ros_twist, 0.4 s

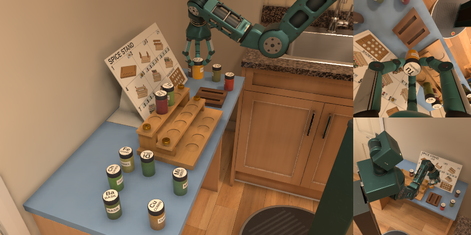R 490 224 197, 0 -1 -100, -87 49 -1, 36, tips 0 -26 152, 23 13 152, -24 14 152. Base. Camera -411 803 680, 72 -38 -57, -49 -87 -3

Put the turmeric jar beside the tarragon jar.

twist: {linear: {x: -0.067, y: 0.218, z: 0.024}, angular: {x: 0.00, y: 0.01, z: -0.11}}
gripper: {position: 0.021}
thumb: {thumb_x: 0.000, thumb_y: 0.000, thumb_z: 0.000}
index: {index_x: 0.000, index_y: 0.000, index_z: 0.000}
middle: {middle_x: 0.000, middle_y: 0.000, middle_z: 0.000}
cmd_vel: {linear: {x: 0.000, y: 0.000}, angular: {z: 0.000}}
